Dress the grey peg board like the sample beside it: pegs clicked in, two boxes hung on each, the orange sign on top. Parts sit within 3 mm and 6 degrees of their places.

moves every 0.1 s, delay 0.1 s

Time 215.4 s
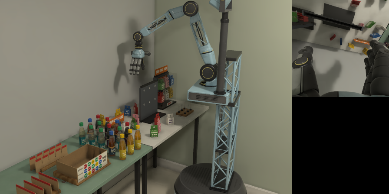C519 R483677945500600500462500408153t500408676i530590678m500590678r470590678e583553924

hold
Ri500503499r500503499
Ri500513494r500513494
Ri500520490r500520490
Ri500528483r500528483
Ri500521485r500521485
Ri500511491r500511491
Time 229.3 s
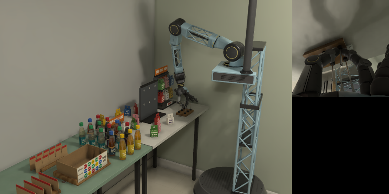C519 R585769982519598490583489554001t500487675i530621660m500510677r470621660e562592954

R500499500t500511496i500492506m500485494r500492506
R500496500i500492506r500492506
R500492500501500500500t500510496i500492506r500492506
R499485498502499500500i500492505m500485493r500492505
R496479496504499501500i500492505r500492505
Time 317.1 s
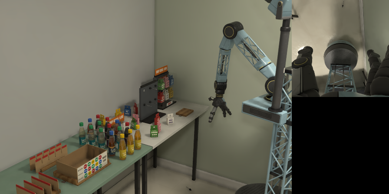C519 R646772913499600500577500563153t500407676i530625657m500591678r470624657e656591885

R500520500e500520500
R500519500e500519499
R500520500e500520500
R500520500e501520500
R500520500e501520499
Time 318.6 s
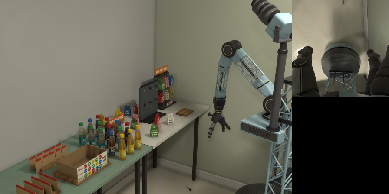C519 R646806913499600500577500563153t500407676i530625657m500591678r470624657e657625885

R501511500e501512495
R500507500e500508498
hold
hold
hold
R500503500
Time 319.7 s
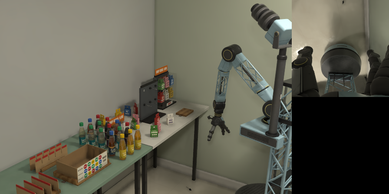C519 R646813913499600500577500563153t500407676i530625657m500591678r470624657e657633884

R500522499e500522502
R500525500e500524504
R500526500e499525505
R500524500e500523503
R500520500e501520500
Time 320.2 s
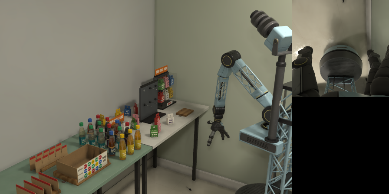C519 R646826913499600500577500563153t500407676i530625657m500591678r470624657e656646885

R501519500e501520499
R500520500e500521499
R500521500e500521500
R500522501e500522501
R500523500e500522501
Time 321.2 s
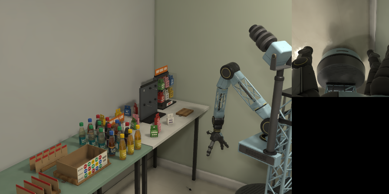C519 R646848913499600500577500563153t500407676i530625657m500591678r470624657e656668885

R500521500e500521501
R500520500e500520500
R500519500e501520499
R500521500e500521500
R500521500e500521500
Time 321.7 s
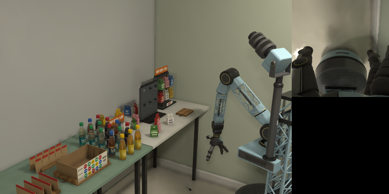C519 R646858913499600500577500563153t500407676i530625657m500591678r470624657e656677885

R500522500e500522501
R500521500e500521500
R500521500e500521500
R500520500e500521500
R501520500e501520499
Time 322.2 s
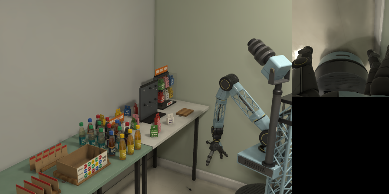C519 R646870913499600500577500563153t500407676i530625657m500591678r470624657e656689885

R500521500e501521499
R500523500e500523501
R500522500e500522500
R500521500e500521500
R500521500e500521500
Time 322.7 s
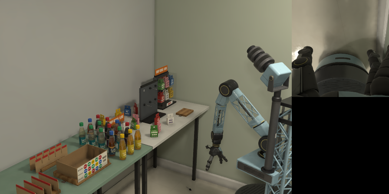C519 R646882913499600500577500563153t500407676i530625657m500591678r470624657e657702885

R500521500e500521500
R500521500e500521500
R500519500e500520499
R500516500e501517496
R500512500e501514494
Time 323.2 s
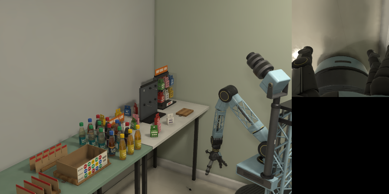C519 R646893913499600500577500563153t500407676i530625657m500591678r470624657e657713884

R500509500e501510497
R500505500e500505500
Re499502501
hold
hold
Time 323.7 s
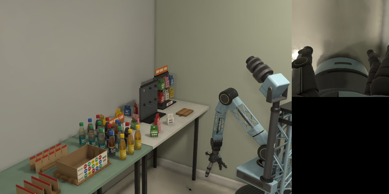C519 R646896913499600500577500563153t500407676i530625657m500591678r470624657e657716883

R497506504t500502500m500498500
R493512510t500505500m500495500
R487521517500501500500t500508500m500492500
R482528523500502500500t500510500m500491500
R479533527t500511500m500490500
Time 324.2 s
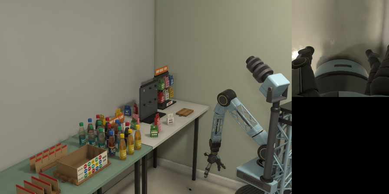C519 R642902918499600500578500563146t500414676i530625657m500583678r470624657e651724889

R478534529500502500500t500509500m500490500
R478535529t500507500m500490500
R477535529t500506500m500489500
R478535529501502501500t500506500m500489500
R478535530t500507499m500489499
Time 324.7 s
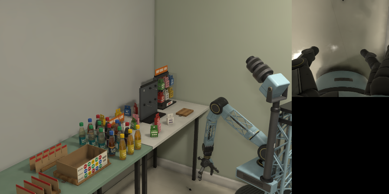C519 R630921934500600499579500561118t500426677i530625657m500567679r470624657e640745897

R478535530501502500500t500507499m500489499
R477533529501502500500t500508500m500489500
R477531529501502501500t500508500m500489501
R478527530t500509500m500489497
R478523530500502501500t500509499m500489491
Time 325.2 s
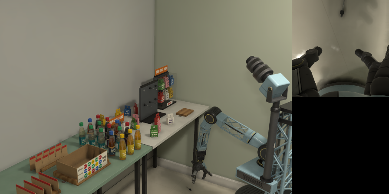C519 R618939950500600500582500558091t500437676i530625657m500550678r470624657e632767902

R477520530t500509500m500489487
R477519529501502500500t500509500m500490486
R478518529t500509499m500490490
R478517528501501501500t500510494m500490495
R480516527501501501500t500511488m500490498
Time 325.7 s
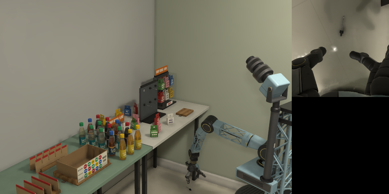C519 R606949965501600499583500555060t500449675i530625657m500532661r470624657e628787904

R485513520t500511485m500490500
R490508513501501500500t500511487m500495500
R495503507t500510492m500495500
Rt500508497m500496500
R500500500500500501500t500506500
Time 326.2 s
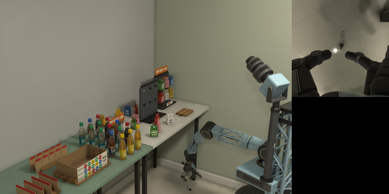C519 R600954973501600500584499554031t500467657i530625657m500521660r470624657e628796905

Rt500505501
Rt500506501
Rt500505500
Rt500505500
Rt500505500
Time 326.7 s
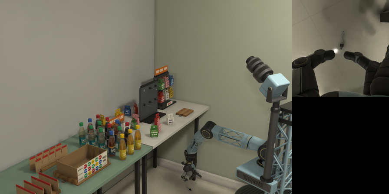C519 R600954973500600500584500554021t500475658i530625657m500519660r470624657e628796905

R501504500500501500500t500501499i500499501m500497499
R501509501t500500499i500500501m500499500
R502517502500502500500t500500499
R503522502500503500500t500502500m500501500
R504527502500504500500
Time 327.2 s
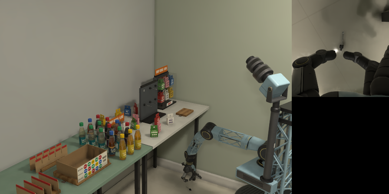C519 R601959974500600500585500552017t500477657i530625657m500518660r470624657e629802906

R503528502501504500500i500501499
R503527502501503500500
R502523501500502501500
R501519501500501501500
R500516500
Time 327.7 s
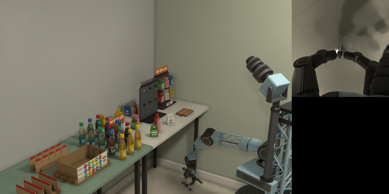C519 R602973975500600500588500547016t500479657i530624658m500518660r470624657e631815908

R500511500
R500508500
hold
hold
hold
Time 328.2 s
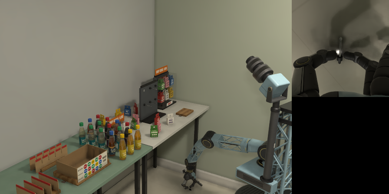C519 R602977975500600500588500547016t500479657i530623658m500518660r470624657e631818908

R500501500
R500503500
R501505500
R501505500
R500504500
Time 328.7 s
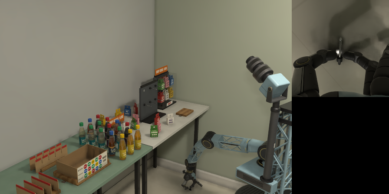C519 R602979975500600500588500547016t500479657i530623658m500518660r470624657e632820908

hold
R500501500
R500501500
hold
R500501500
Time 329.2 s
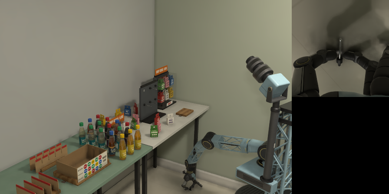C519 R602980975500600500588500547016t500479657i530623658m500518660r470624657e632821908

hold
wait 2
Rt500502500m500497500
Rt500505500m500495500
hold
Rt500504500m500495500
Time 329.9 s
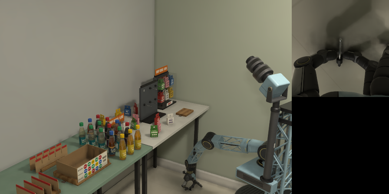C519 R602980975500600500588500547013t500481658i530623658m500516660r470624657e632821908

Rt500503500m500495500
Rt500503500m500495500
Rt500504500m500495500
Rt500504500m500499500
R500501500t500500499i500500499m500498498
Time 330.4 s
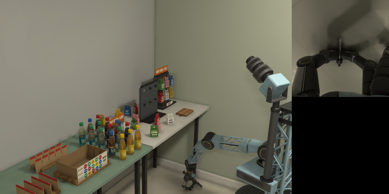C519 R602980975500600500588500547000t500486658i530623658m500510661r470624657e632821908

Rt500501498i500497503m500495497r500496504
Ri500494505r500492507
Rt500502499i500493506r500491507
Ri500492506r500492506
R499501499500500500500i500492506r500492506
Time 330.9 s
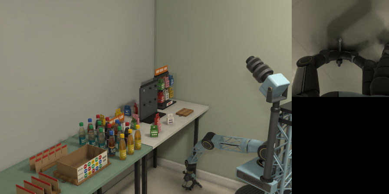C519 R603980975500600500588500547000t500486657i530619662m500509660r470619662e632821908

R499502499r500492506
Ri500492506r500492506
R499501499
hold
hold
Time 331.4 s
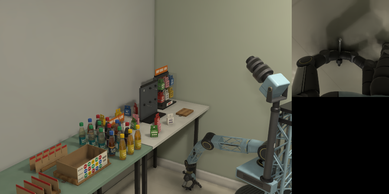C519 R603980975501600501588498547000t500486657i530616664m500509660r470616664e631822907

hold
R499501499
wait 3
R500497499499500501500
R499494499
R499491500499500502500t500503499r500495503
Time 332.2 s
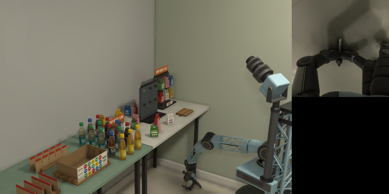C519 R602979974501600501588498547000t500486657i530611668m500509660r470611668e631820906

R500491501
R500490500i500499501r500497502
R500491499r500496503
hold
Ri500501499m500495498r500499500
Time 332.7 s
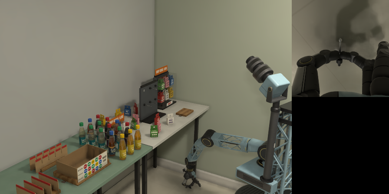C519 R602974975500600500588500547000t500486658i530610669m500509660r470606672e631815908

Rr500502498
R500499500r500502499
Ri500498501r500497501
Ri500496502r500497502
R500498500i500499500r500503498
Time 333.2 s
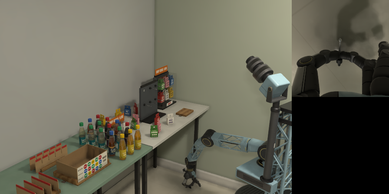C519 R602974975500600500588500547000t500486658i530608670m500508660r470604672e631815908

R500495500
R500490500i500505497r500507495
R501484499500499500500i500505496r500506496
R504478495500498500500i500505497r500505496
R511475489500496500500i500504497
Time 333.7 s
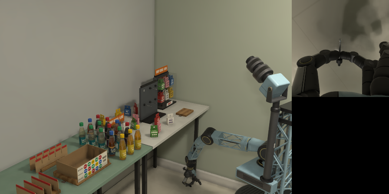C519 R603968974500600500588500548000t500486658i530612666m500508660r470613667e630807907

R517473485500493500500r500502498
R521473482500490499500
R521476481499488499500
R518479483499486500500
R516481487499484500500
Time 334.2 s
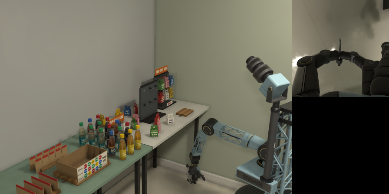C519 R613955965499600501577500564000t500486658i530615665m500508660r470615665e633786909

R513483488499482499500
R512484489499481499500
R512484489500481500500
R512484490500481500500
R511484489499482499500
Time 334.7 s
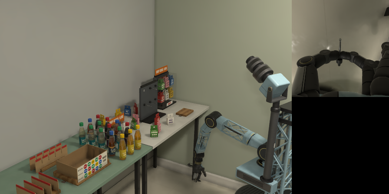C519 R620946959500600501550499587000t500486658i530615665m500508660r470615665e639772911

R511484489499482499500
R511484489499482500500
R512485489499481500500
R512484490500481500500
R512484490500481500500
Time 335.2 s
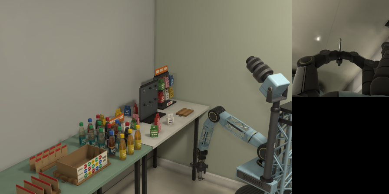C519 R625938953500600500521500598000t500486658i530615665m500508660r470615665e644763913

R511484490499482500500
R511484491499482500500
R510485491499481500500
R509485492500481500500
R508485492500482500500
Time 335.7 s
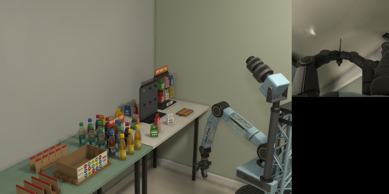C519 R631929948500600500482500598000t500486658i530615665m500508660r470615665e652751914

R508485492500482500500
R509486493499482499500
R509485493499481499500
R508485492499481500500
R508485492500482500500
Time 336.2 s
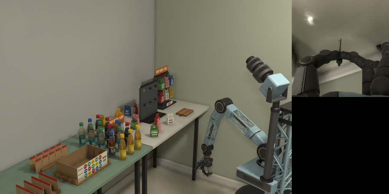C519 R636921944500600500449500586000t500486658i530615665m500508660r470615665e658743913

R509486492500482500500
R508485493500481500500
R509485493499481500500
R508485493499482500500
R509485493500482500500
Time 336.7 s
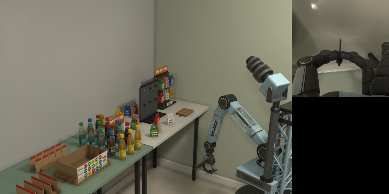C519 R640913940500600500423500564000t500486658i530615665m500508660r470615665e665735912

R507485493500482500500
R507487493500482500500
R507488494499481500500
R506488494499481500500
R506487495500482500500
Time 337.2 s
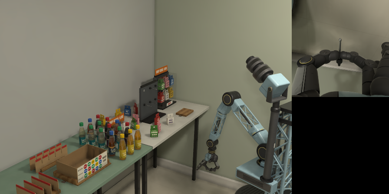C519 R644906936500600500406500533000t500486658i530615665m500508660r470615665e672728911

R506488494500482500500
R506488495500481500500
R506488496500481500500
R506488494500482500500
R506488495499482500500
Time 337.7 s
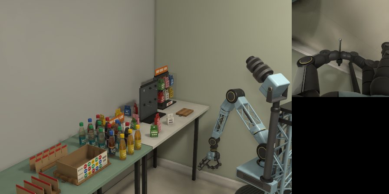C519 R647900933500600500400500499000t500486658i530615665m500508660r470615665e679722910

R506488495499482500500
R506488495500481500500
R505488494500482500500
R505488495500483500500
R504491496500486500500
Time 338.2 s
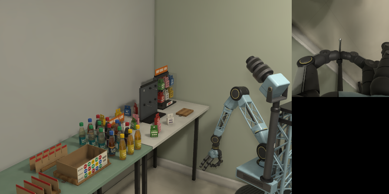C519 R650893930500600500406500466000t500486658i530615665m500508660r470615665e687717909

R503493498500490500500
R502497499499494500500
R501499499
hold
hold
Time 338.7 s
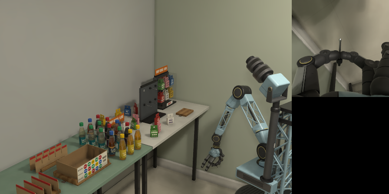C519 R651892930500600499410499456000t500486658i530615665m500508660r470615665e690716909

R500499500501500500500
R500497500e497496498
R500493500e499493500
R501489500e500489501
R500486500e499486500
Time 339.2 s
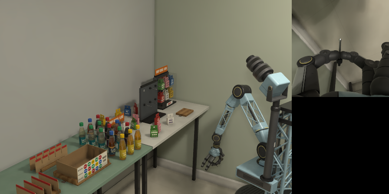C519 R651889930500600500410500456000t500486658i530615665m500508660r470615665e689712908

R500483500e499483500
R500480500e500480500
R500476500e502477499
R500473500e504475498
R500475500e503476498
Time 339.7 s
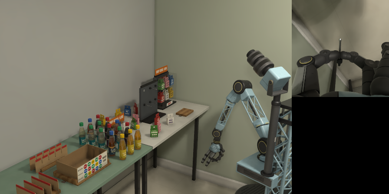C519 R651879930500600500410500456000t500486658i530615665m500508660r470615665e690704908

R500478500e501479500
R500479500e500479500
R500478500e500478500
R500478500e500479500
R500480500e499480501
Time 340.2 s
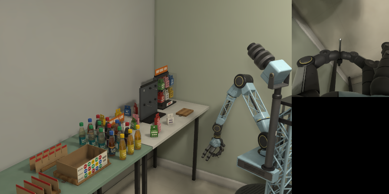C519 R651865930500600500410500456000t500486658i530615665m500508660r470615665e690689907

R500480500e499480501
R500478500e500479500
R500478500e500479500
R500478500e500479500
R500479500e499479500
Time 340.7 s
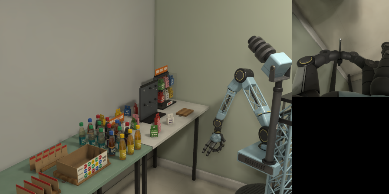C519 R651854930500600500410500456000t500486658i530615665m500508660r470615665e690678907

R500478500e500478500
R500479500e500479500
R500479500e500480500
R500480500e500480500
R500480500e500480500
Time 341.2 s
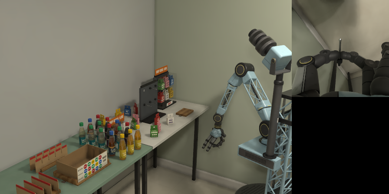C519 R651842930500600500410500456000t500486658i530615665m500508660r470615665e690667907

R500480500e500480501
R500479500e500479500
R500479500e500479500
R500480500e499480500
R500480500e500480500
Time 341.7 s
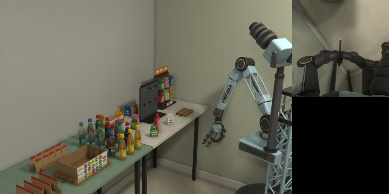C519 R651832930500600500410500456000t500486658i530615665m500508660r470615665e690656907

R500480500e500480500
R500479500e500480500
R500479500e500479500
R500480500e499480501
R500479500e499479501
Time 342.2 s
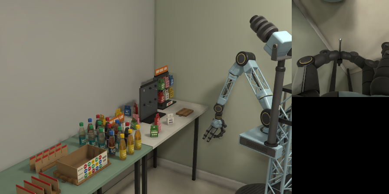C519 R651821930500600500410500456000t500486658i530615665m500508660r470615665e690645907

R500478500e500478500
R500477500e501478499
R500480500e500480500
R500480500e500480500
R500480500e500480500
